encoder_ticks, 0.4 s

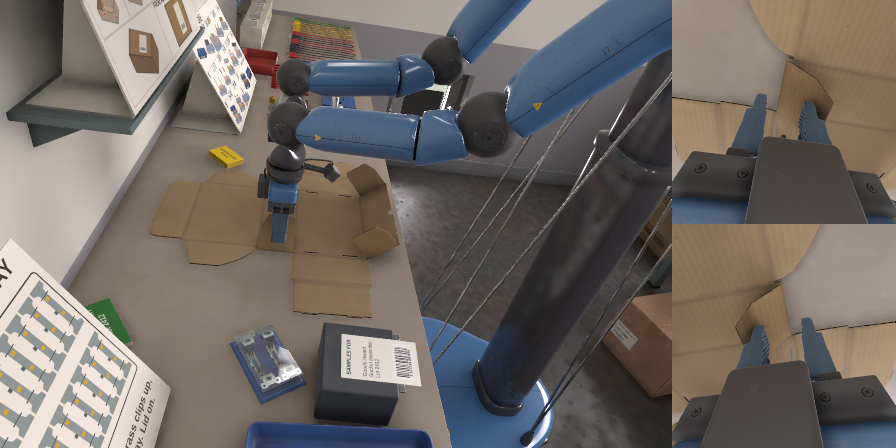R joints -7 23 62 0 -85 8, 567 -157 55, 0 0 -100, -1 -100 0, 37. L joints -17 28 54 0 -82 17, 569 64 55, 0 1 -100, -1 -100 -1, 37. Torso joints 798. Base. Camera 575 788 623, -13 -79 -59, -99 4 15
1970,2313,2748,2046,1082,2134,37,1850,2369,2658,2044,1115,2239,37,798,0,0,2048

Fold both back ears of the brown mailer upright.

1943,2339,2644,2049,1162,2159,38,1826,2414,2516,2046,1213,2262,38,798,0,0,2048
